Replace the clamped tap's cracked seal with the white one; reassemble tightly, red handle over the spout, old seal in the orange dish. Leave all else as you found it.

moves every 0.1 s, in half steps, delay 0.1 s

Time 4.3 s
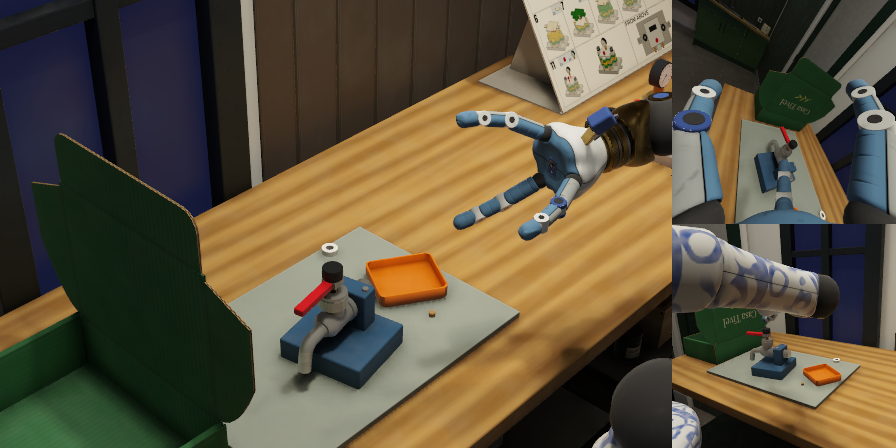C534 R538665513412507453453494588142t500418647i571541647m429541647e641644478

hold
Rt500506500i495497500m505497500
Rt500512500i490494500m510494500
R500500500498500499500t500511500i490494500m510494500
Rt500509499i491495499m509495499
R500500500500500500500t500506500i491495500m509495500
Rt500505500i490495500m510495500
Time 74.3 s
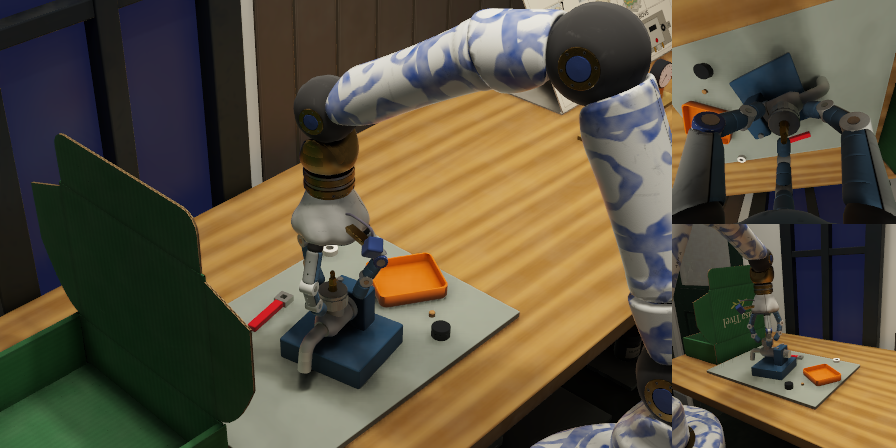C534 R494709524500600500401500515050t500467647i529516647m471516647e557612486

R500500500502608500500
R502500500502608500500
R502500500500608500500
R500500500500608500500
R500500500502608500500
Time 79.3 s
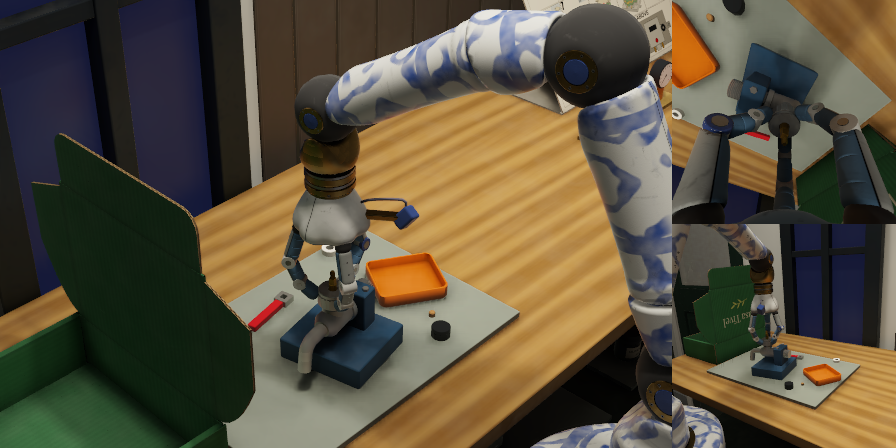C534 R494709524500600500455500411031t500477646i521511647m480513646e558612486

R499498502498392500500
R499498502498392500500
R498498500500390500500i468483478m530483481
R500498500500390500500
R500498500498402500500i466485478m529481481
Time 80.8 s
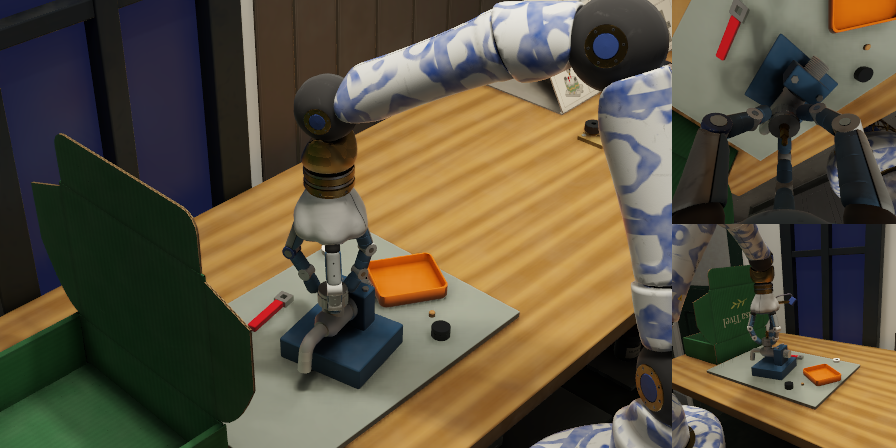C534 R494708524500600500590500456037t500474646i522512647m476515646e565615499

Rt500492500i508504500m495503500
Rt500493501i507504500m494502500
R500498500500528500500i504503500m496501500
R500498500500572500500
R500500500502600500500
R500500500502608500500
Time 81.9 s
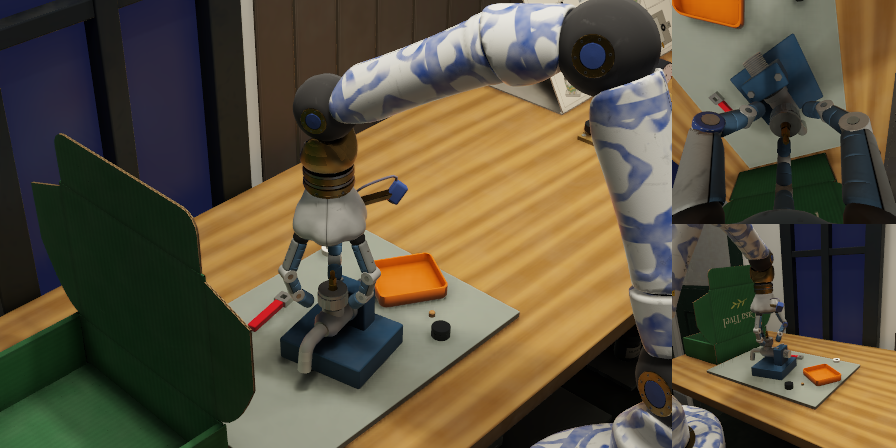C534 R494708524500600500473500404050t500467647i528516647m471517646e561613491

R500500500500608502500
R500498500500608502500
R500498500502608500500
R500500500502608500500
R500500500500608500500
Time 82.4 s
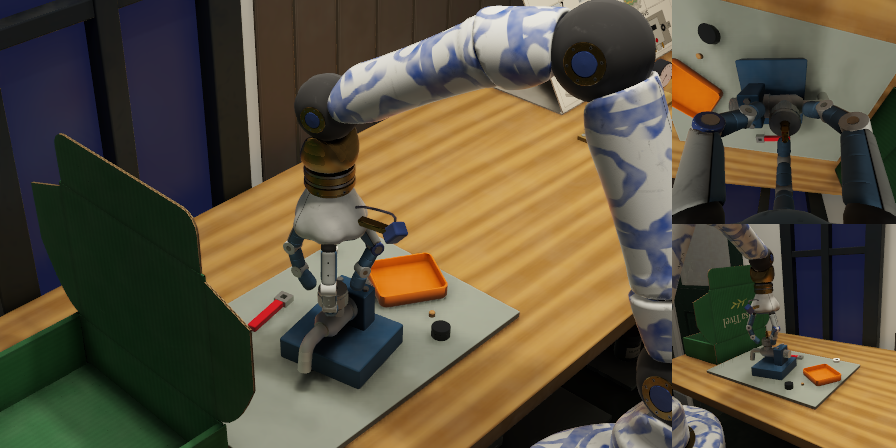C534 R494708524500600500404500474050t500467647i528516647m471517646e558612487

R502500500500608500500
R500500500502608500500
R500500500502608500500
R500498500500608500500
R500498500500608500500
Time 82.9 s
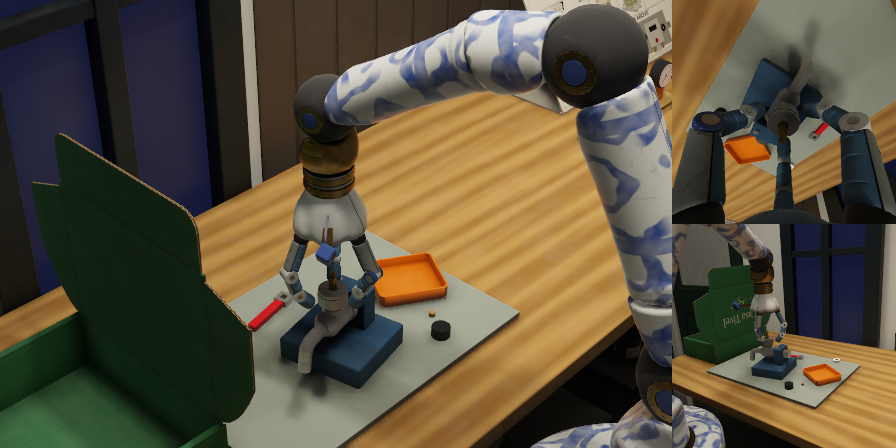C534 R494709524500600500428500569050t500467647i528516647m471517646e556612484

R500500500502606500500
R500500500502606500500
R500500500502608500500
R500500500502608500500
R500500500502608501500
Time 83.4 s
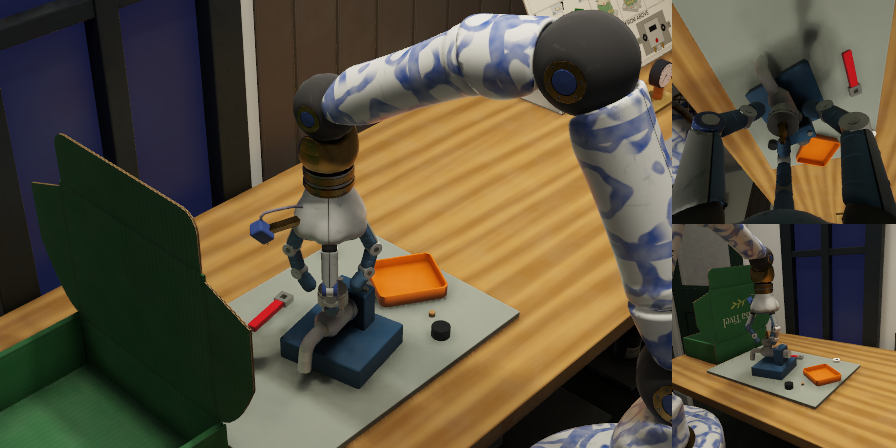C534 R494709524501600500522500598050t500467647i528516647m471517646e554612480

R502498500502608501500
R502498500500608500500
R500500500500608500500
R500500500502608500500
R500500500502608500500
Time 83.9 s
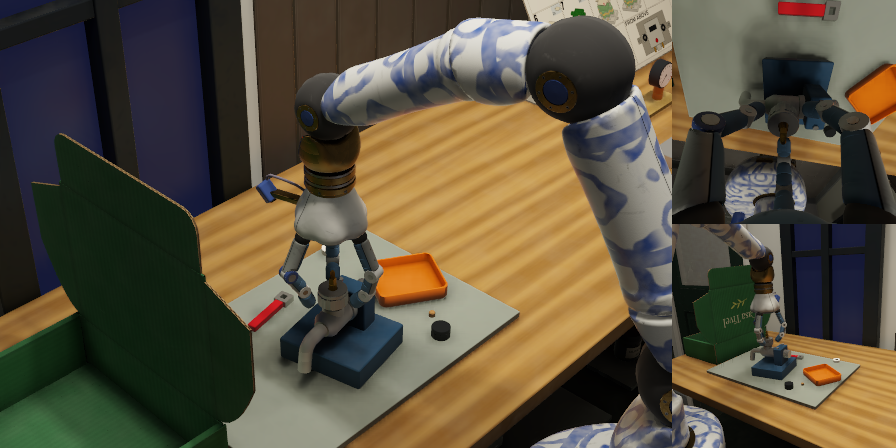C534 R494708524500600500595500532050t500467647i528516647m471517646e552612477

R500500500502608500500t500501500i498500500
R500500500500592500500t500505500i495497500m504498500
R500500500500566500500i495497500
R500500500500550500500t500505500i495497500m504498500
R500500500500546500500t500505500i495497499m504498500e483506481
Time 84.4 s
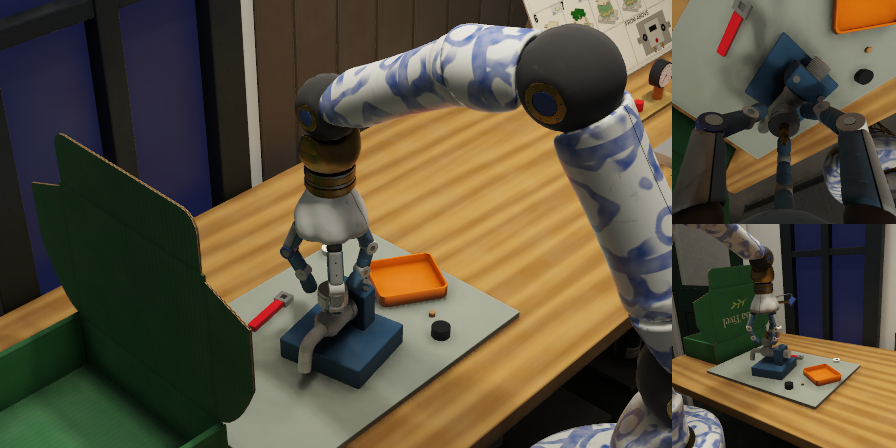C534 R494709524500600500587500452041t500472647i524514647m474515646e549613474

R500500498500542500500t500505500i495497499m504498500e461514456
R500498498502526500500t500505500i495497500m504497500e466514459
R498498499502510500500t500503499i495498499m503497499
Rt500512495i481491491m515491493
R500500500t500521489i471485482m526485484
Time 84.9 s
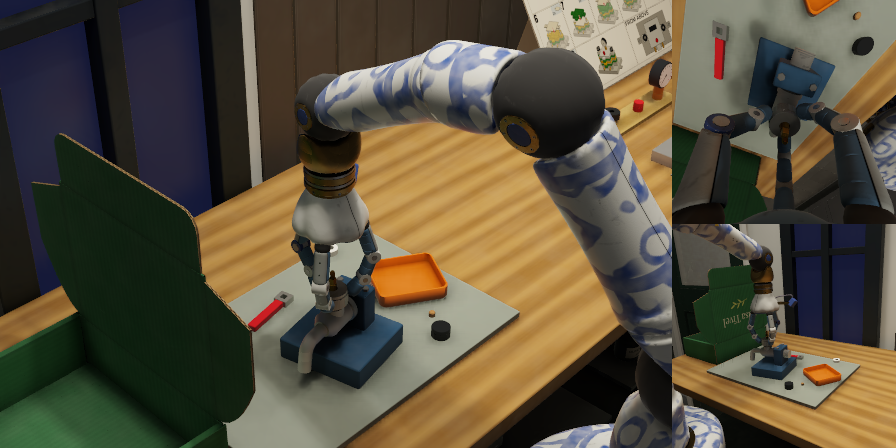C534 R494708524500600500572500431033t500476647i522511648m478513647e544615468

R500498500500494500500t500522488i469485480m527484483
R500498500500458500500t500516492i476488486m521488489
R500498500498416500500
R500496500498396500500t500518491i474486484m524487486
R500498500500392500500t500521490i471484482m527486484
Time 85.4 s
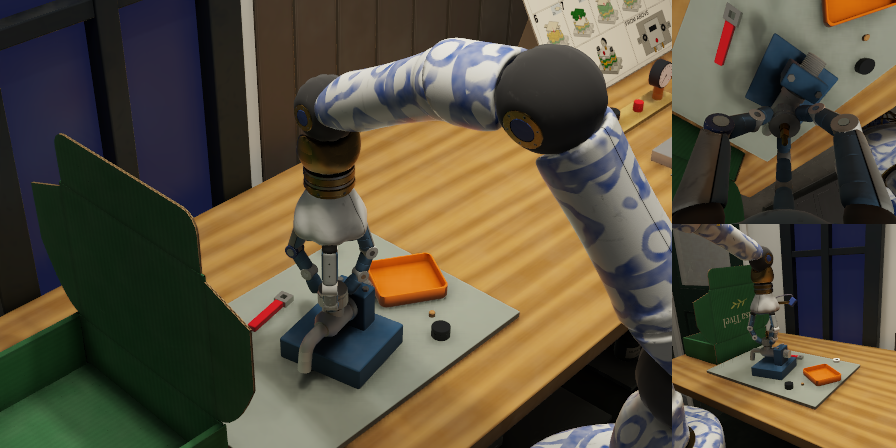C534 R494709524500600500594500467031t500478646i520511646m479512646e546614470

R502498500500392500500t500523488i469483479m530484481
R502496500498392500500
R502498500498392500500m530485481
R502498501498392500500
R502496501498390500500
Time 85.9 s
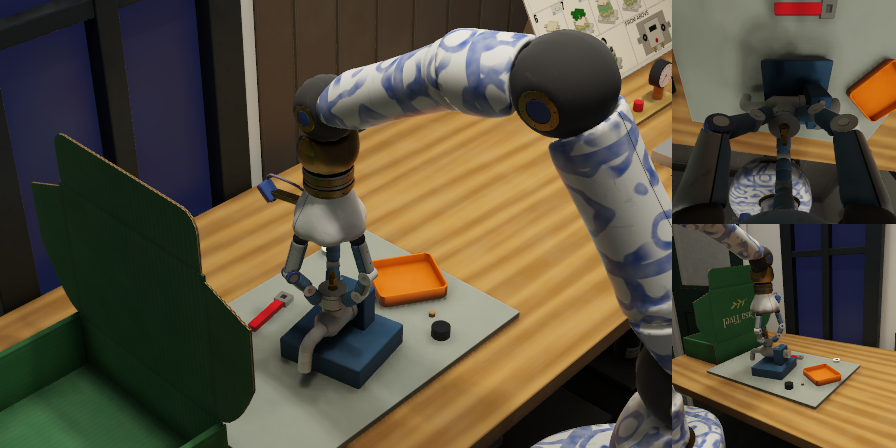C534 R494709524500600500577500564030t500478646i520511646m479512646e549613474

R502496501498392500500
R502498501500392500500
R500498502500392500500
R501498504498392500500
R501498504498392500500
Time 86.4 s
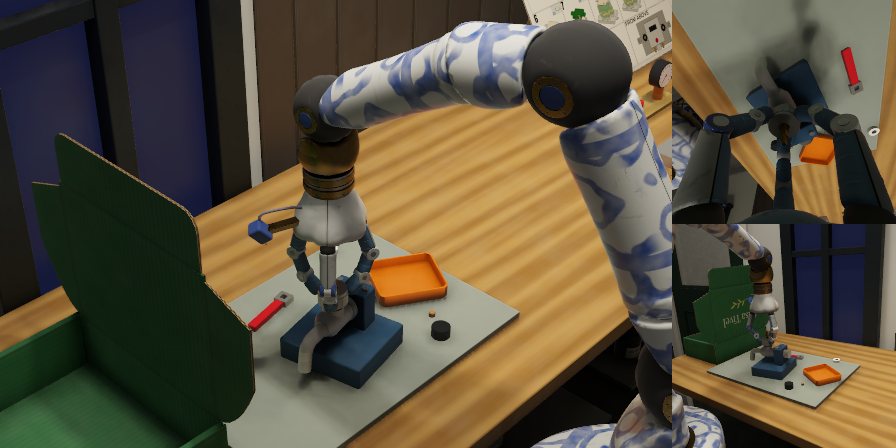C534 R494709524500600500485500599030t500478646i520511646m479512646e552612478

R501498504498392500500
R501498504500392500500
R501498504500392500500
R501498504498392500500m530486482
R499498504498392500500
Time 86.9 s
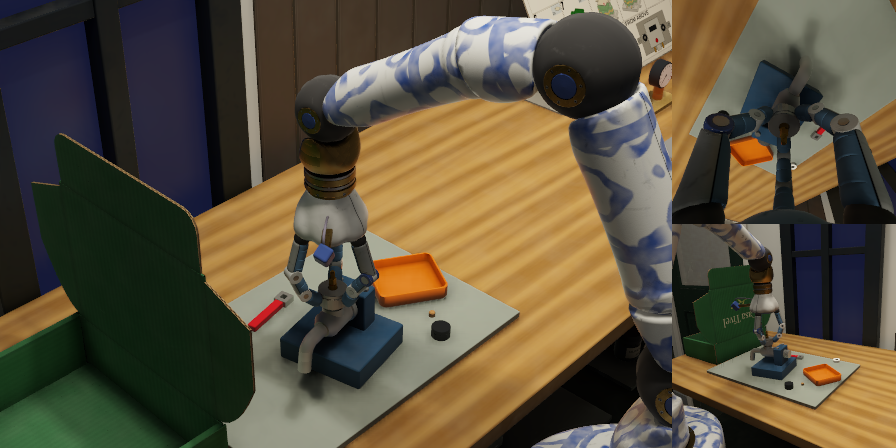C534 R494709524500600500407500538030t500478646i520510646m479512646e555612481

R499498504500392500500
R499498502500392500500
R499498502500392500500
R499498502500392500500
R499498502498392500500i468485479
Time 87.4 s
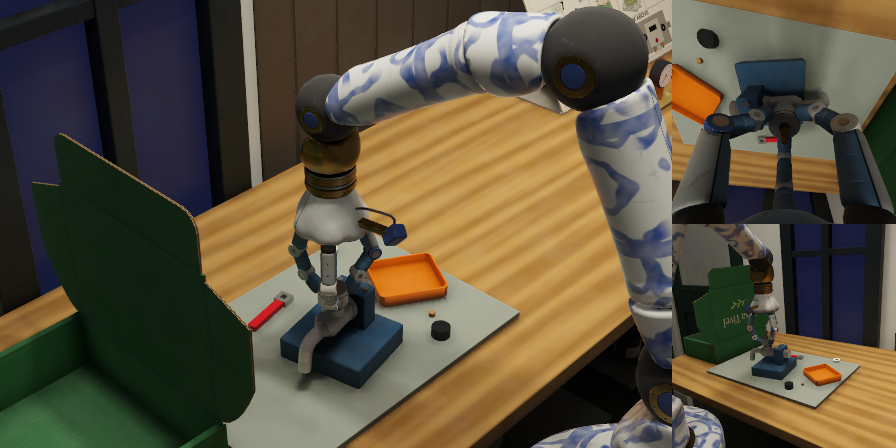C534 R494708524500600500420500440030t500478646i521510646m480512646e557612484

R499498502498392499500
R499498502500392500500
R498498500500392500500
R498498500500392500500
R500498500498390500500
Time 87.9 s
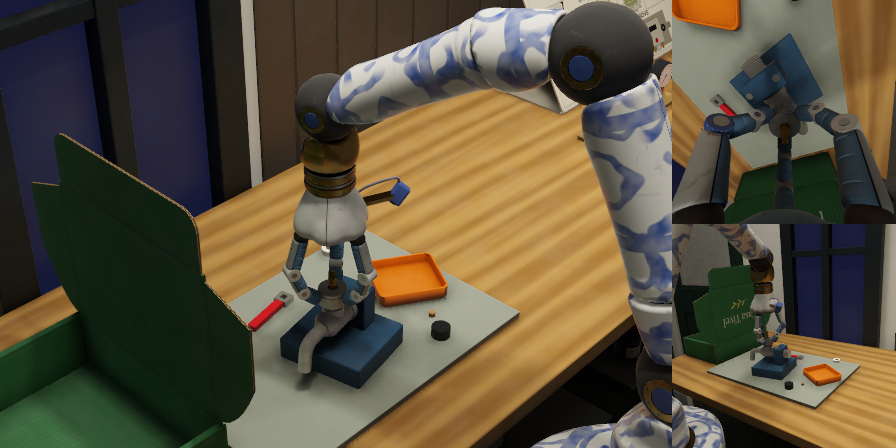C534 R494708524500600500510500401030t500478646i521511646m480513646e559612488

R500498500498394500500
R500498500500416500500i467484478
R500498500500440500500
R502500500500452500500
R502502500498454499500e516506531
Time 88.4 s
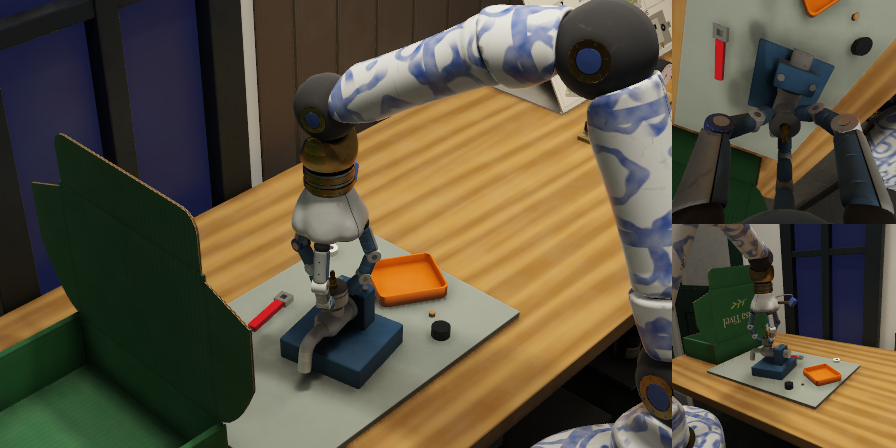C534 R494708524500600500578500438030t500478646i520511646m480513646e561613490

R500500500500460498500e530514557
R500496502500478500500e526512543
R500492502t500522489i468485479m529486483
Rt500521490i469486480m528486484
Rt500518492i472488484m524488487
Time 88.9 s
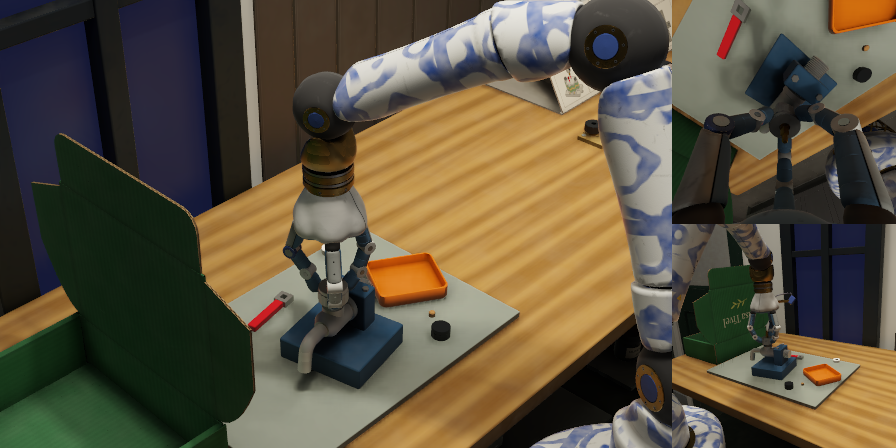C534 R494707524500600500590500457030t500478646i520511646m479513646e565615498

R502500500t500515493i475489486m521490489
Rm522490489
R500496500
R500486500e509500504
R500476500e514500505
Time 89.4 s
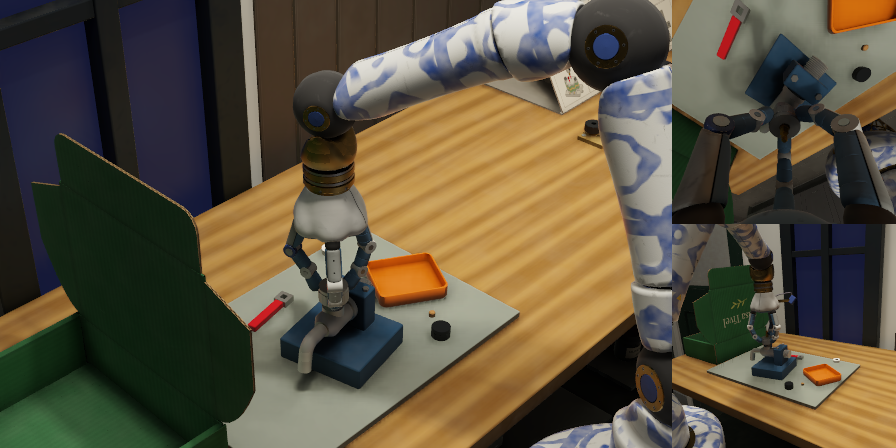C534 R494707524501600500590500457031t500478646i520512646m479513646e566615498

R500470500e513498503
R500464500t500516493i474488485m523490488e510496498
R500458500t500518491i472487482m526488485
R499452504500504500500t500521490i469485480m529486483
R498450519500520500500t500522489i467484478m531485481
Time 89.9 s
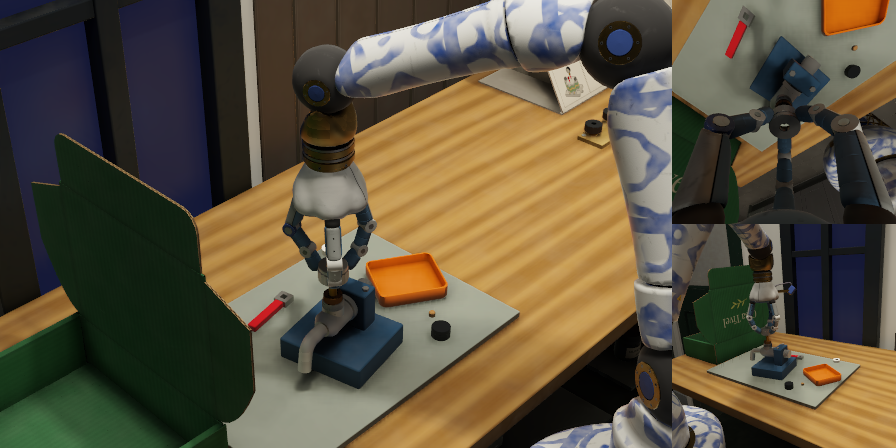C534 R494697524500600500590500457030t500478646i520512646m479513646e568614497

R497460542500540500500
R492494572500566500500
R491524593500588500500
R491538601502596500500
R491542601502596500500
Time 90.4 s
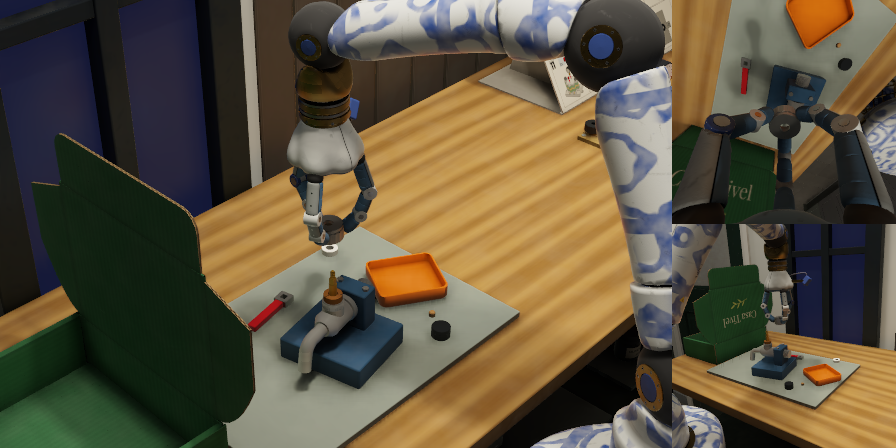C534 R492694542500600499552499415030t500479646i520512646m479513646e562620505

R492550596502594501500
R493562584504590501500
R495578557504574499500
R497592530502558500500
R499594513502544501500
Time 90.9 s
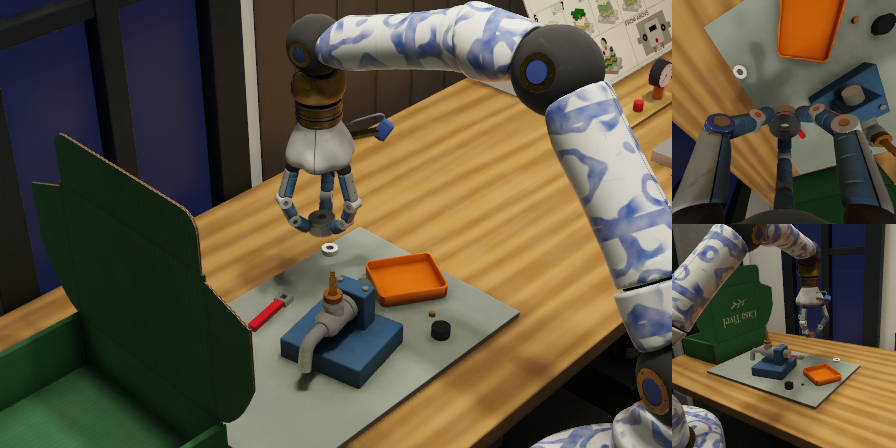C534 R490712563501600499475500403030t500479646i520512646m479513646e553633516

R500584502502532501500
R500562498502520500500
R501542498502512500500m532486481
R502528500
R502518500
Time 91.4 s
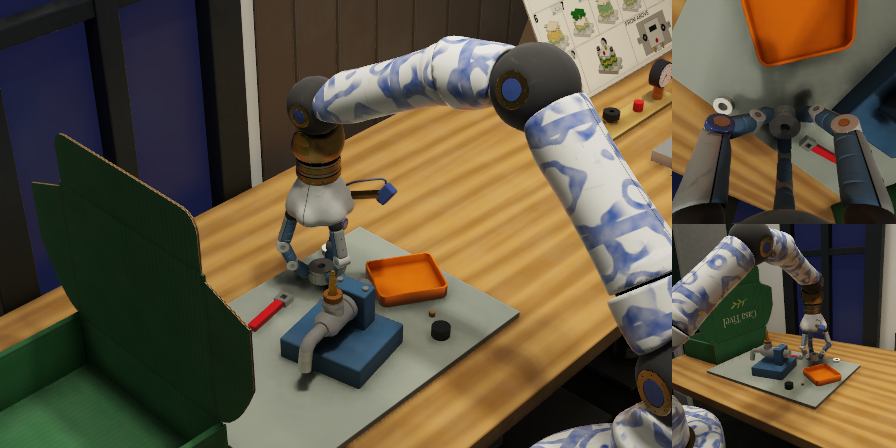C534 R490730563500600500453500412030t500479645i520512646m479513646e550637518

R500508500
hold
hold
R500502500t500514494i477489488m522490490
R500502500500502500500t500503499i494497498m506497498
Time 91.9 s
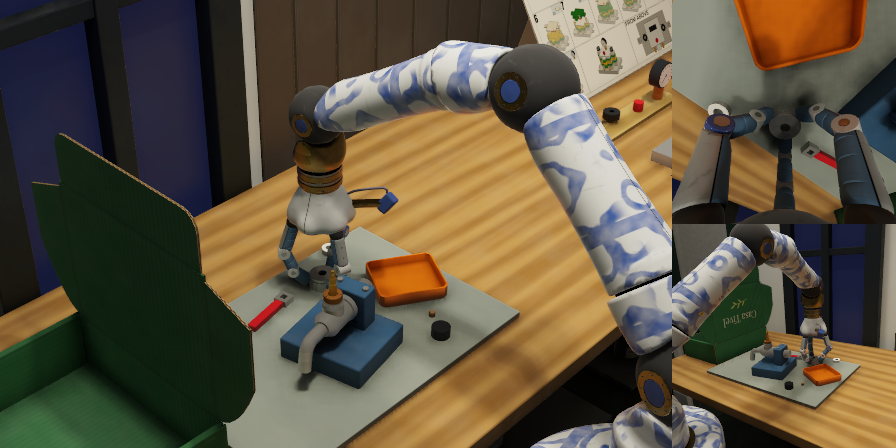C534 R490732563500600500453500412030t500479646i520512646m479514646e550637518

Rt500499500i500501500m499500500
Rt500499500i500501500m499501500
Rt500499500i501501500m499501500
Rt500498500i501501500m499501500
Rt500492500i506504500m494503500
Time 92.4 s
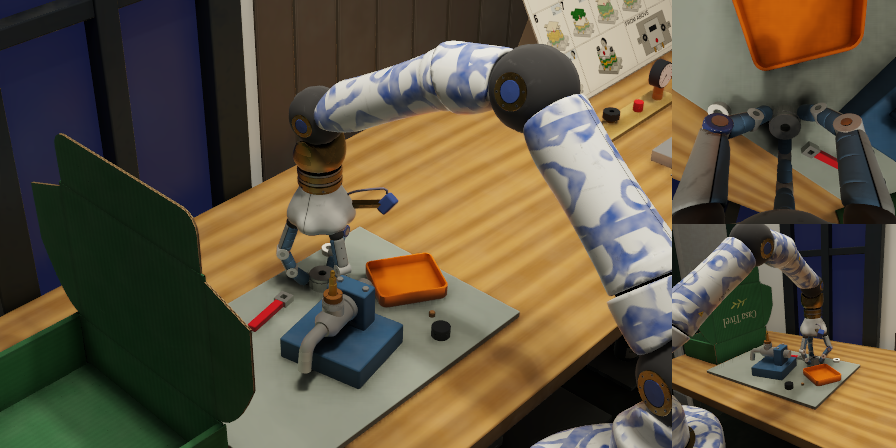C534 R490732563500600500453500412036t500476646i523513647m477515646e550637518

Rt500490500i508505500m491504500
R500494500i507503500m494503500
R500480500t500496500m497501500
R500460500500504500500t500504500i495497499m504497500
R500434500500512500500t500504500i495497499m504497500
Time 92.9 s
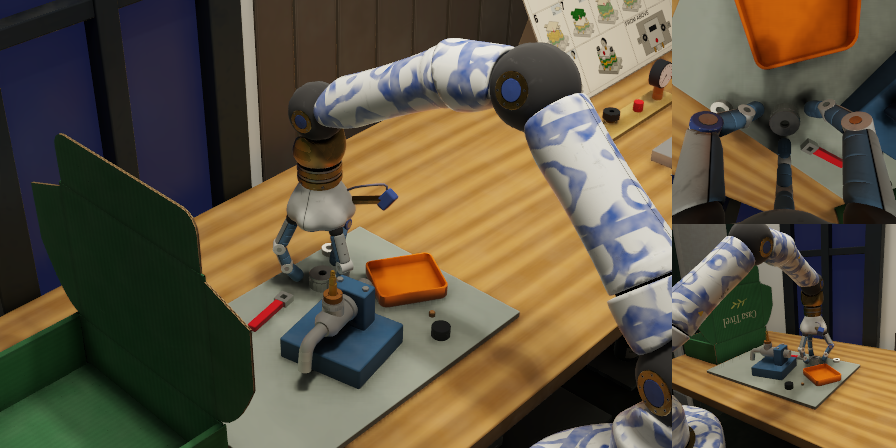C534 R490728563500600500451500413051t500467646i529517647m470518646e551636517

R500412498500522500500t500504500i495498500
R499400496500528500500t500503500i497498500m504498500
R501400485500534500500t500505499i494497498m506496498
R503410460500544500500t500500501i499500500m500499500
R505426435500552500500t500502499i496498499m504498499
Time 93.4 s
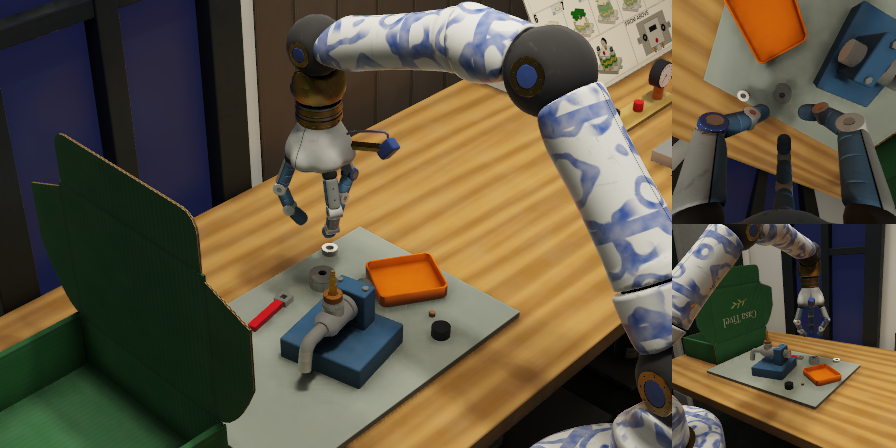C534 R490702559500600501428500431037t500473646i522513645m477513645e553626508

R509450414500554498500t500509497i489493496m512494496
R510468401498554499500t500500501i502501501m500501501
R509476397498554500500t500497502m496502502
R510484401500554500500t500495502
R508496410500552500500
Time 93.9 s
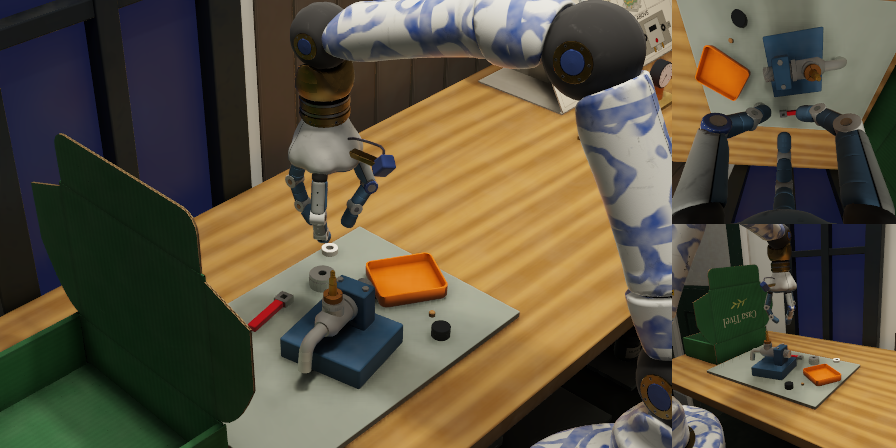C534 R493693533500600501403500476037t500473647i523513646m477513646e560613489

R506508431498546499500
R504518464498534499500
R500520490498520500500
R500512500
R502504500
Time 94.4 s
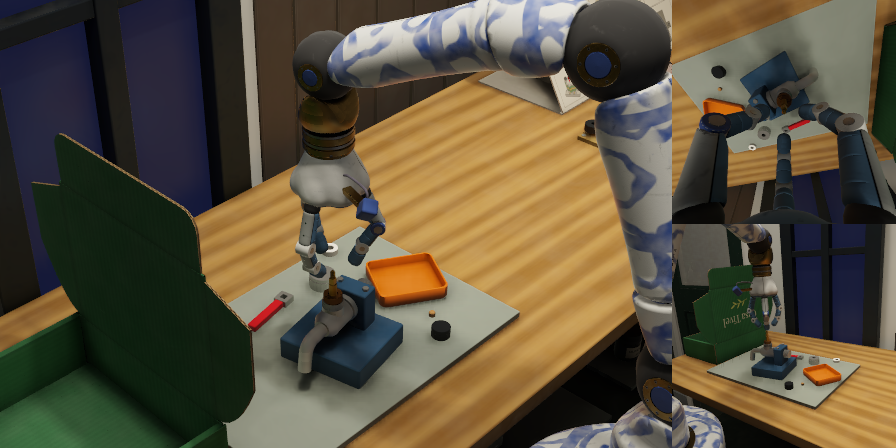C534 R494696524500600500400500503039t500473647i524514647m477514647e561610484

hold
hold
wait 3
R500512500
R500524500
R498538500501500498500
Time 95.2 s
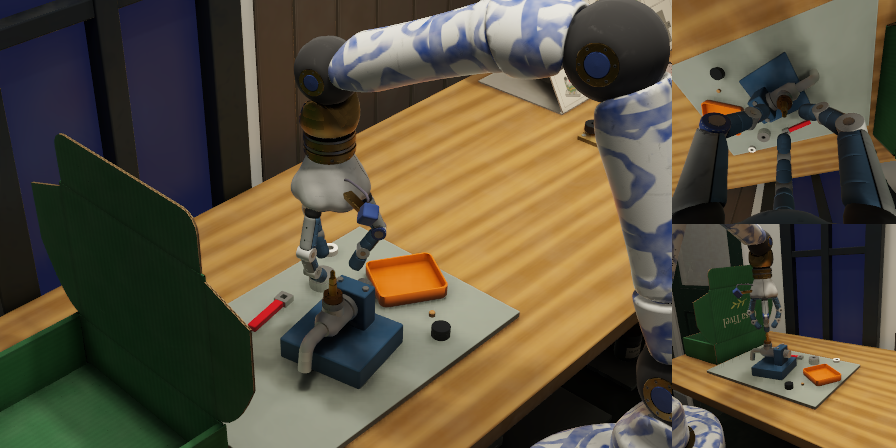C534 R494699524500600500400500502039t500473647i524514647m476514647e561611485

R500546500
R500542500
R500530500
R500524498
R500518500
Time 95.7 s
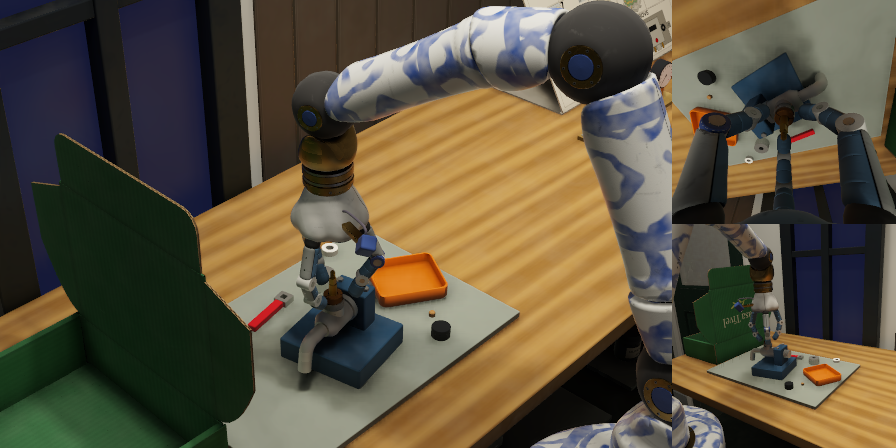C534 R494709524501600500400501502039t500473647i524514647m476514647e558612487

R500510500
Rt500503500i498499500m502499500
Rt500505500i496497500m504498500
R500498500500502500500t500505500m504497500
Rt500505500i496497500m504497500
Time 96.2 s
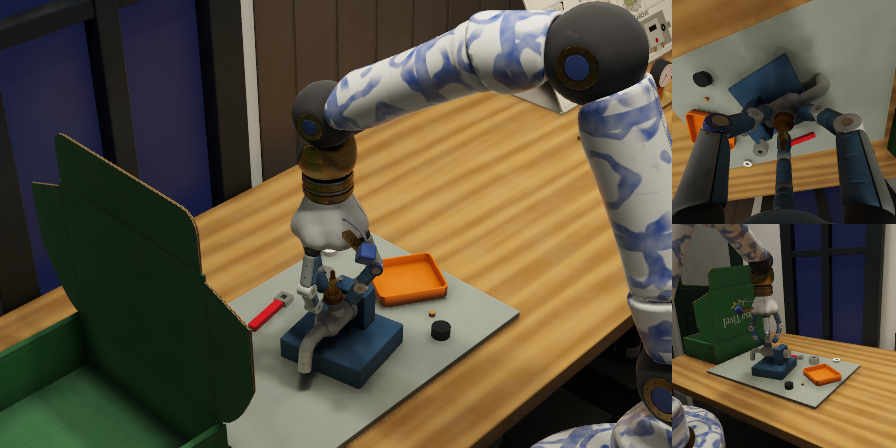C534 R494710524501600500400501503031t500477647i521512647m479512647e558613487

Rt500505500i496498500m504497500
Rt500505500i496498500m505498500
Rt500501500i495498500m505498500
R500500500i495498500m505498500
Rt500507497i494496497m506497497
Rt500509497i493496496m507496496
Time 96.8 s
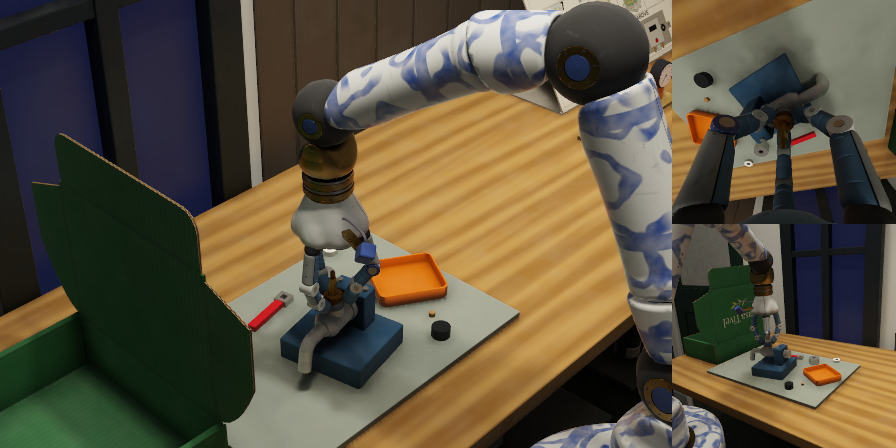C534 R494710524501600500400501503019t500482647i516509647m486509646e558613487

Rt500508497
hold
Ri493495496m507495496
Rt500508497i492494496m508495496
Rt500509496i491494495m509494495
Ri490493495
R500498500t500510495i489492494m511493494
R500494500t500511495i488492493
R500490500t500512495i487491493m512492493
R500486500t500512494i486491492m513491492
R500484500t500513494i485490491m514490491
R500482500t500514493i484490490m515490490
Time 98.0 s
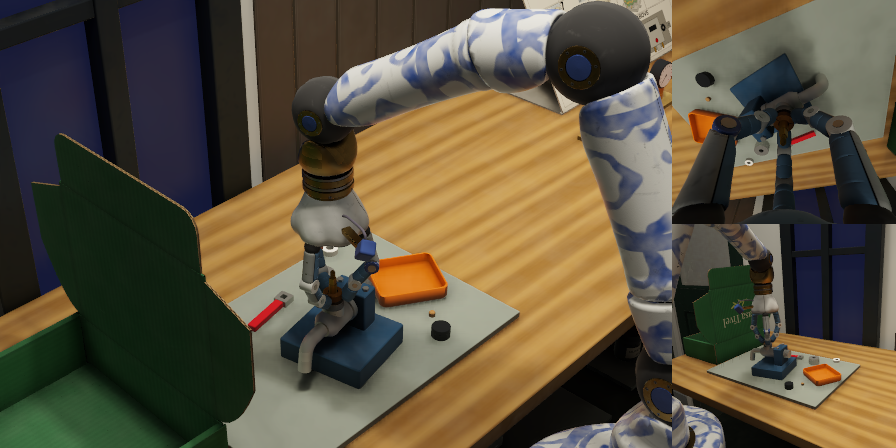C534 R494708524501600500400501503018t500483646i515509646m486508646e558612487

R500484500t500515493i483489490m516489490
R500482500t500516492i482488489m517489490
R500486500i482488488m518488489
Rt500517491i481487487m518488488
Rt500518490i480487486m519487487
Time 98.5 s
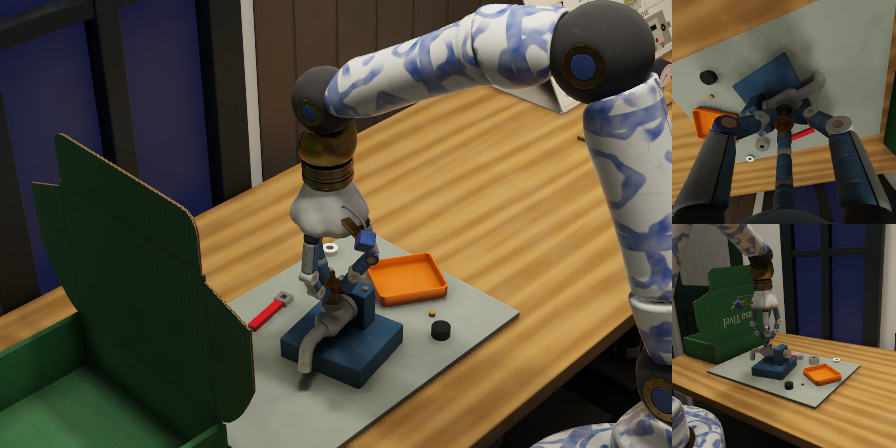C534 R494706524501600500400501503017t500483646i514509646m487508646e559612486

Rt500519490i479486486m520486486
hold
Rt500521489i478485485m521485485
R500494500t500521488i477484484m522485484
R500488500t500522488i476484483m523484483
R500482500t500523487i476483482m524484482
R500478500t500524486i475483481m524483481
R500478500i474483480m525483480
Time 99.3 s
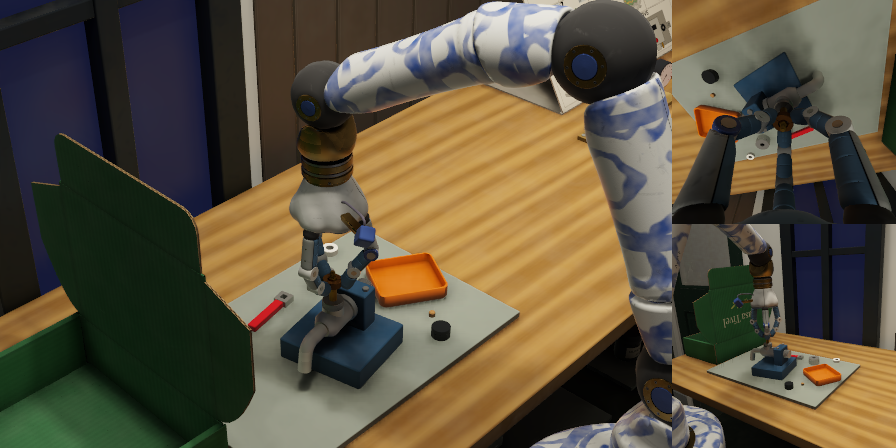C534 R494704524501600500400501503016t500483646i514508646m487508646e559612486

R500476500t500525485i473482479m526482479
R500472500t500526484i472482478
R500472500t500527483i471481477m527481477
R500470500
R500458500t500528482i470481475m528480476
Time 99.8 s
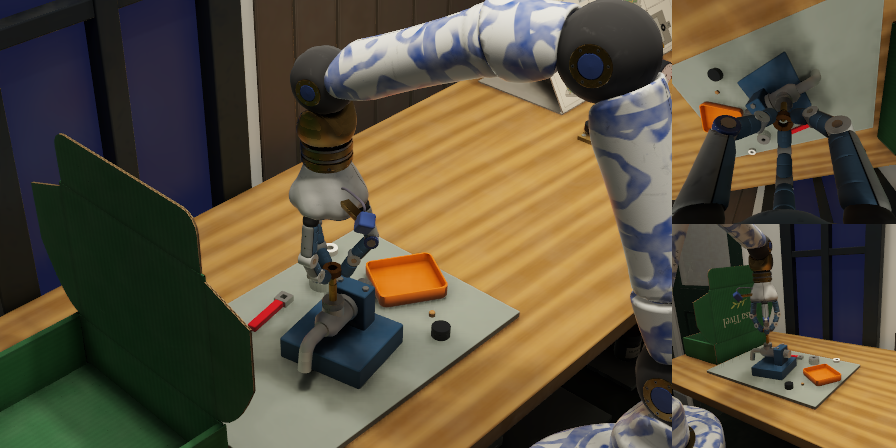C534 R494698524501600501400501503016t500483646i514508645m488508645e560611485

R505454503498502500500
R520470524498506500500
R536488549498510500500
R547510569500514500500
R554526580500518500500
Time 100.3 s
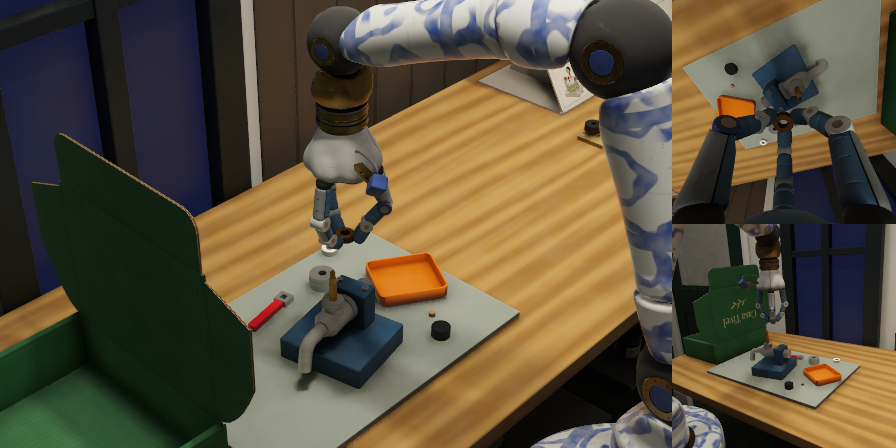C534 R500692534500600500401500510016t500483646i514508645m488508645e563610486

R559532585500518500500
R559534585500518500500i471480476m527479477
R556540581500518500500
R552550574502518500500
R540564556502518500500
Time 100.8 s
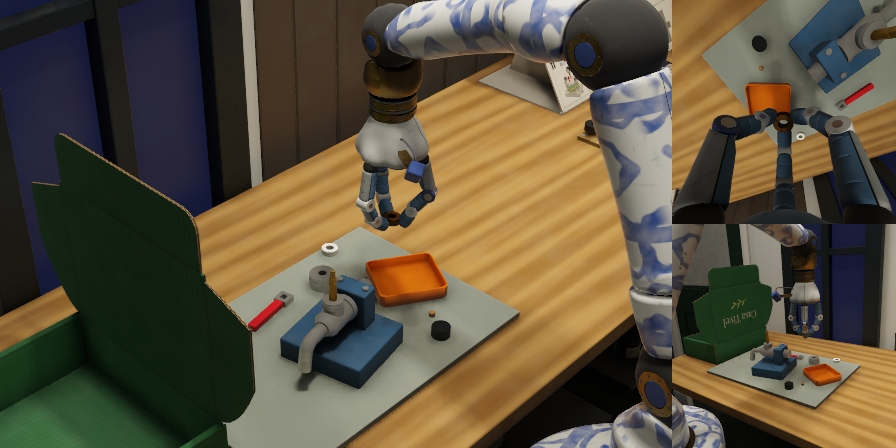C534 R515703557500600499404500528016t500483646i514508645m488508645e564614497

R525572535502518500500
R512560518502514500500
R503540505
R500518500500502500500
hold
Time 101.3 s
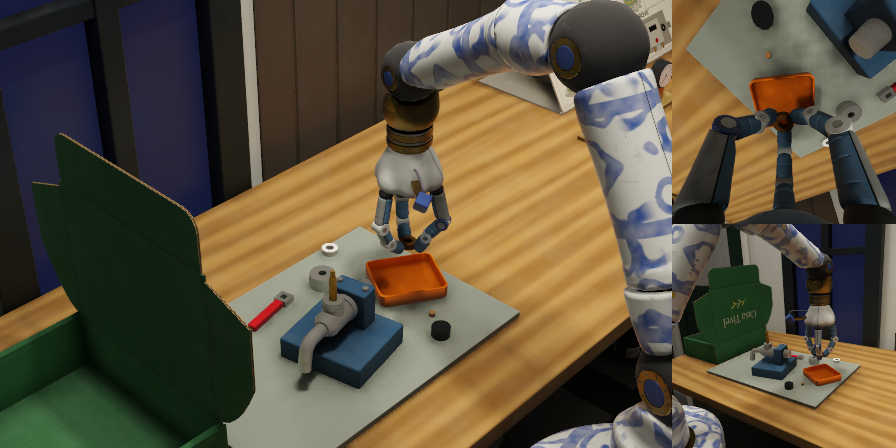C534 R519717562500600499407500537016t500483646i514508645m488508645e562618503

hold
Rm526478477
R500500500
hold
hold
R500510500502514500500
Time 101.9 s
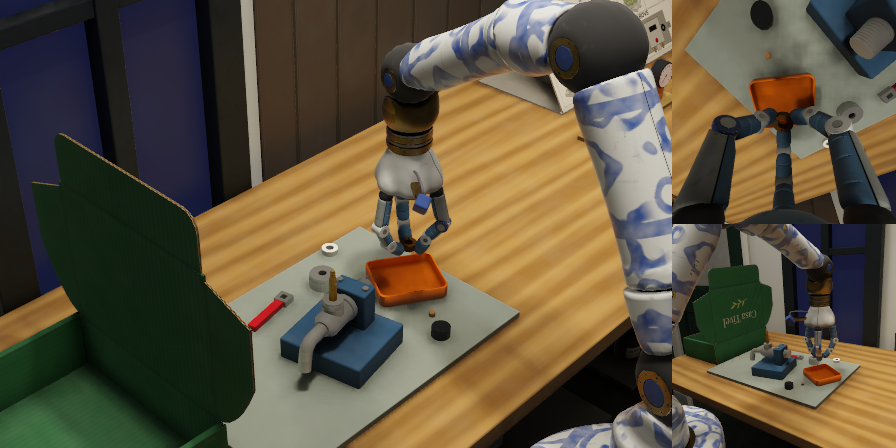C534 R519717562500600499407500537016t500483646i514508645m487507645e562618503

R500520502502530500500
R501532504502546500500
R501542504502554500500
R501542504500540500500
R500536502500520500500i472480477
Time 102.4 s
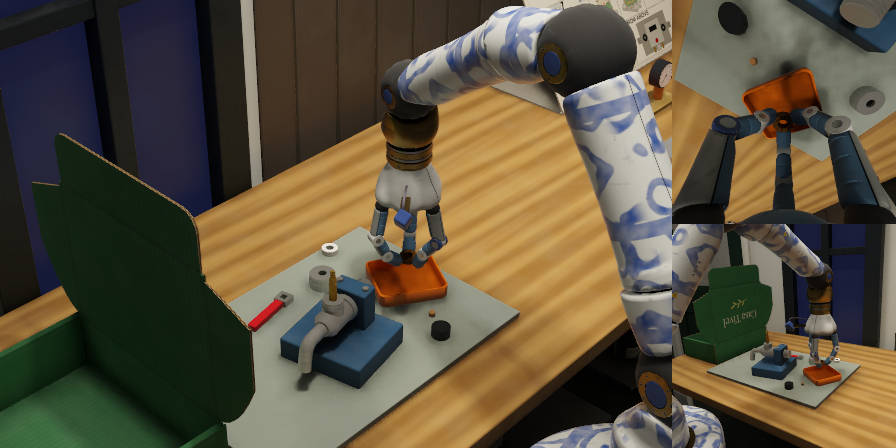C534 R519725562500600500426500567016t500483646i514508645m487507645e558621504

R500532500
R500526500
R500514500
Rt500522488i478484484m521485485
Rt500508497i492494496m507494496
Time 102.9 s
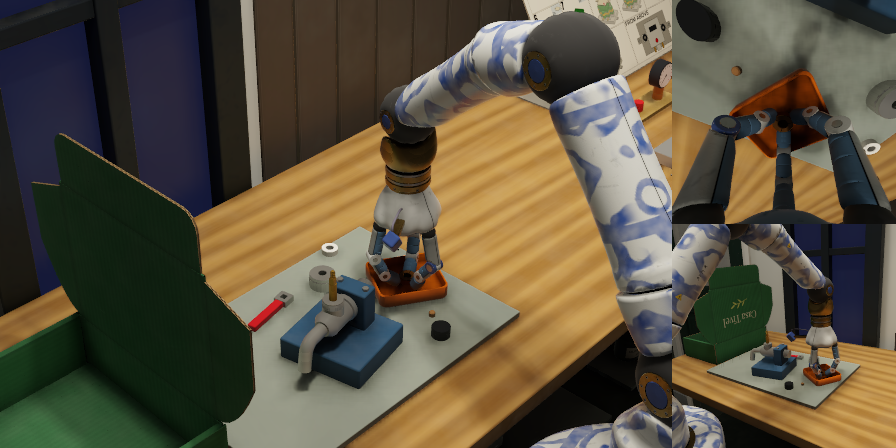C534 R519732563500600500429500571016t500483646i514508645m487507645e556623506

R500500500500502500500t500499500i500501500m499500500
Rt500499500i501501500m499500500
Rt500499499i501501499m499500499
Rt500498499i501500499m499501499
Rt500496500i504502500m496503500
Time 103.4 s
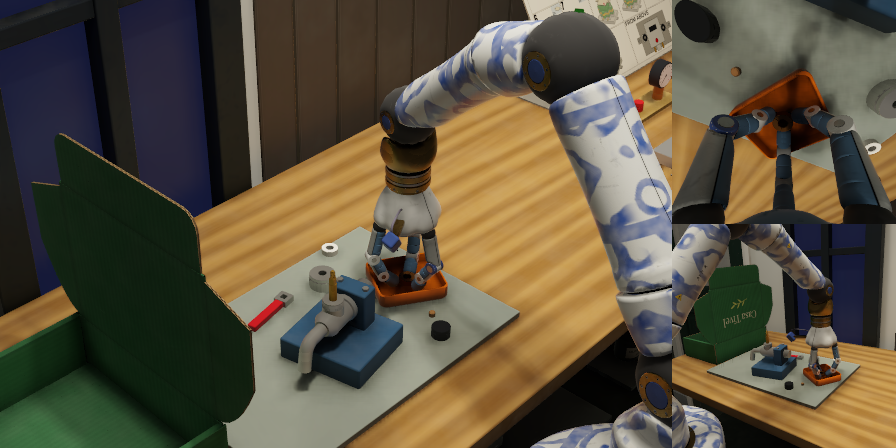C534 R519732563500600500430500572021t500480647i516509646m485508646e556623506

Rt500496500i504502501m494503501
R500496500t500498500m496503501
R500486500
R500474500
R500458500i501501500m499500500
